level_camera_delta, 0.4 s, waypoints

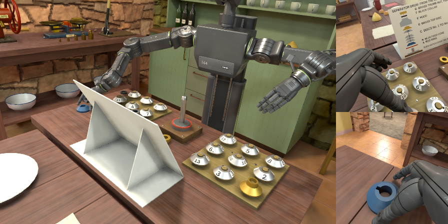R -378 567 1138, -30 85 -44, -82 0 57, 56, tips 13 -7 104, 13 86 105, 6 37 62, -8 33 56, -18 33 50. L 369 334 795, -37 87 34, 67 0 74, 81, tips 13 10 103, 18 -89 104, 3 -90 105, -11 -90 102, -24 -88 86. Base. Camera 1346, 3 45 89, 100 -8 0

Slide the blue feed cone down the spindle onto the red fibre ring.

R501506500500500500501i500500500m500500500r500501499l499500500 L500500500
